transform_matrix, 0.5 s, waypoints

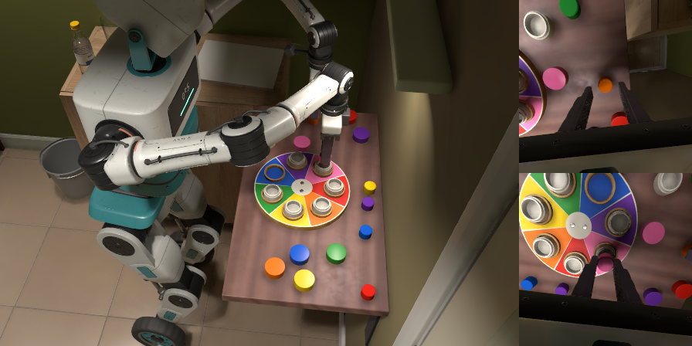R 495 71 84, 0 0 -100, -12 99 0, 30. L 436 269 58, 0 0 -100, -12 99 0, 50. Base. Camera 527 -854 1094, -14 62 -77, 97 22 0
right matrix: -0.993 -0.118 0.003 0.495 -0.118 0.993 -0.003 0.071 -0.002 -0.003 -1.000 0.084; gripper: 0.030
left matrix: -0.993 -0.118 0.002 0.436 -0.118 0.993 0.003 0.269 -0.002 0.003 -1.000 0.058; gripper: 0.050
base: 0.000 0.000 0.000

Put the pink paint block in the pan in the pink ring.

right matrix: -0.993 -0.118 0.002 0.494 -0.118 0.993 -0.004 0.071 -0.002 -0.004 -1.000 0.058; gripper: 0.022
left matrix: -0.993 -0.118 0.001 0.435 -0.118 0.993 0.003 0.269 -0.001 0.003 -1.000 0.029
